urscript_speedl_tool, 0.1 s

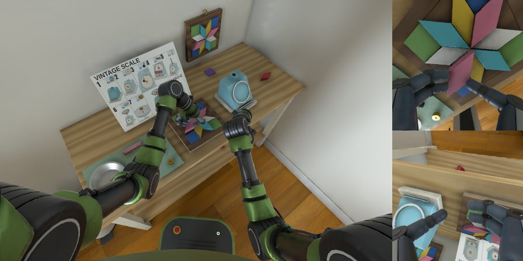R 181 730 479, -4 90 42, -68 29 -68, 33, tips 0 -26 130, 12 25 131, -12 25 131. L -29 753 482, 1 100 -1, 98 -1 -19, 27, tips 0 22 129, 12 -22 131, -12 -22 131. Base. Camera 1621, 0 86 51, 100 0 0

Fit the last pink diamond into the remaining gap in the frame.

speedl(in_tool([0.000, 0.000, 0.000, 0.00, 0.00, 0.00]), a=5) # right
rq_move(187) # right
set_thumb([0.000, 0.000, 0.000]) # right
set_index([0.000, 0.000, 0.000]) # right
set_middle([0.000, 0.000, 0.000]) # right
speedl(in_tool([-0.011, -0.007, 0.019, -0.04, 0.00, 0.00]), a=5) # left
rq_move(230) # left
set_thumb([0.000, 0.000, 0.000]) # left
set_index([0.000, 0.000, 0.000]) # left
set_middle([0.000, 0.000, 0.000]) # left
set_base([0.000, 0.000, 0.00])
